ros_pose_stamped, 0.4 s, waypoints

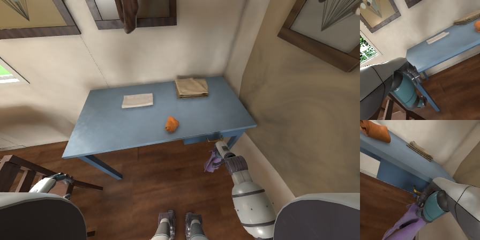R 441 -256 741, 17 0 -99, 99 -3 17, 3, tips 25 50 152, 29 74 155, 6 71 154. L 196 541 884, 19 -5 -98, -95 -26 -17, 46, tips 21 -25 153, 30 -91 155, 6 -91 155. Base. Head 0 52. Camera 101 0 1542, 61 0 -79, 0 -100 0
right_pose: {position: {x: 0.4410, y: -0.2559, z: 0.7413}, orientation: {x: 0.715, y: 0.694, z: 0.061, w: 0.058}}
right_gripper: {position: 0.0026}
right_thumb: {thumb_x: 0.0246, thumb_y: 0.0500, thumb_z: 0.1516}
right_index: {index_x: 0.0293, index_y: 0.0744, index_z: 0.1549}
right_middle: {middle_x: 0.0059, middle_y: 0.0715, middle_z: 0.1539}
left_pose: {position: {x: 0.1955, y: 0.5409, z: 0.8840}, orientation: {x: -0.787, y: 0.608, z: -0.094, w: 0.038}}
left_gripper: {position: 0.0456}
left_thumb: {thumb_x: 0.0211, thumb_y: -0.0249, thumb_z: 0.1534}
left_index: {index_x: 0.0301, index_y: -0.0909, index_z: 0.1549}
left_middle: {middle_x: 0.0059, middle_y: -0.0910, middle_z: 0.1550}
base: {forward: 0.0000, left: 0.0000, turn_left: 0.000}
head: {pan: 0.001, tilt: 0.909}

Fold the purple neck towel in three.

right_pose: {position: {x: 0.4411, y: -0.2559, z: 0.7418}, orientation: {x: 0.715, y: 0.694, z: 0.061, w: 0.058}}
right_gripper: {position: 0.0000}
right_thumb: {thumb_x: 0.0237, thumb_y: 0.0624, thumb_z: 0.1473}
right_index: {index_x: 0.0291, index_y: 0.0603, index_z: 0.1499}
right_middle: {middle_x: 0.0057, middle_y: 0.0669, middle_z: 0.1520}
left_pose: {position: {x: 0.1956, y: 0.5409, z: 0.8842}, orientation: {x: -0.787, y: 0.608, z: -0.095, w: 0.039}}
left_gripper: {position: 0.0458}
left_thumb: {thumb_x: 0.0213, thumb_y: -0.0255, thumb_z: 0.1534}
head: {pan: 0.003, tilt: 0.909}
